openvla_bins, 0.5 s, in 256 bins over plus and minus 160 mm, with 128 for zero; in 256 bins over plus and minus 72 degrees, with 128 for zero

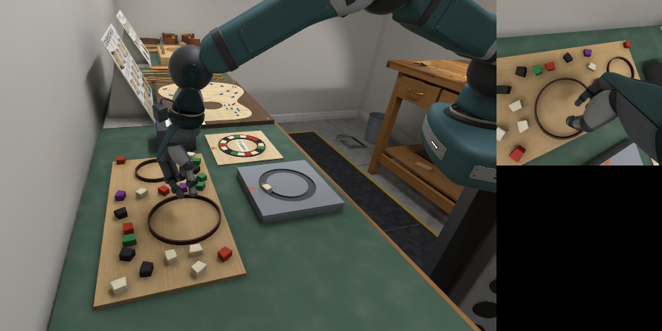R -126 52 596, 31 95 10, -72 16 67, 14, tips 15 26 125, 16 67 125, 7 43 74. Base. Camera 429, 6 -86 -51

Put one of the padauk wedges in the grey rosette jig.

70 144 102 149 47 128 38 128 128 128 128 128 128 128 128 128 128 128 128
